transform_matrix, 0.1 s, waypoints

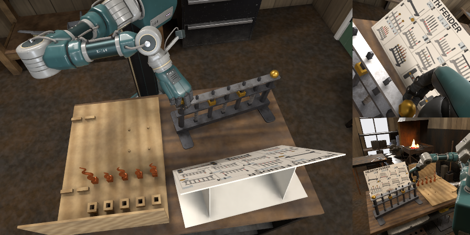R 475 -249 194, 0 0 -100, 100 -4 0, 21, tips 14 26 124, 24 63 125, 6 62 125, -10 41 58, -21 40 53. Base. Camera 799 -569 823, -39 36 -85, 72 70 -4
matrix: 0.044 0.999 -0.005 0.475 0.999 -0.044 0.004 -0.249 0.004 -0.005 -1.000 0.194; gripper: 0.021; thumb: 0.014 0.026 0.124; index: 0.024 0.063 0.125; middle: 0.006 0.062 0.125; ring: -0.010 0.041 0.058; little: -0.021 0.040 0.053
base: 0.000 0.000 0.000

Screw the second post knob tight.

matrix: 0.514 0.858 -0.005 0.475 0.858 -0.514 0.000 -0.248 -0.003 -0.004 -1.000 0.193; gripper: 0.007; thumb: 0.016 0.042 0.120; index: 0.023 0.055 0.123; middle: 0.006 0.053 0.122; ring: -0.010 0.041 0.057; little: -0.021 0.040 0.052
base: -0.001 0.000 -0.001
